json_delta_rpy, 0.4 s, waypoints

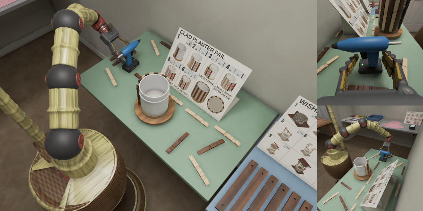R 587 307 88, 9 -86 -50, -100 -10 -1, 80. Base. Camera 23 -472 1001, 40 38 -83, 69 -72 0

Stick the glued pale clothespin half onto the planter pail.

{"arm": {"position": {"x": -12.2, "y": 59.0, "z": 27.9}, "rotation": {"roll": 3.4, "pitch": 0.3, "yaw": -1.5}, "grip": 0.30}}
